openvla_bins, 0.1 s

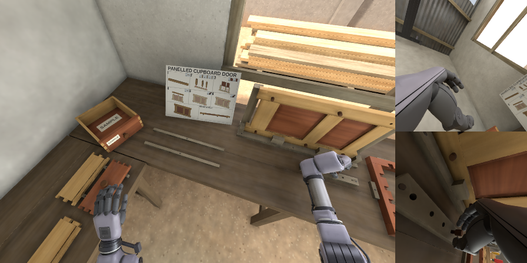R 653 193 733, 53 75 40, 56 -67 49, 24, tips 14 27 124, 22 67 126, 5 66 125, -11 40 66, -27 38 59. L -271 220 557, -5 -69 72, 1 72 69, 62, tips 15 -8 124, 24 -85 125, 5 -86 125, -14 -86 122, -36 -86 109. Base. Head -3 54. Camera 752, 0 -59 -81

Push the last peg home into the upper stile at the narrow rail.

128 128 128 128 128 128 38 128 129 128 127 126 128 128 126 128 128 128 128 128 128 128 128 128 128 128 128 128 164 128 128 128 128 128 128 128 128 128 128 128 128 128 128 128 128 128 128 128 128
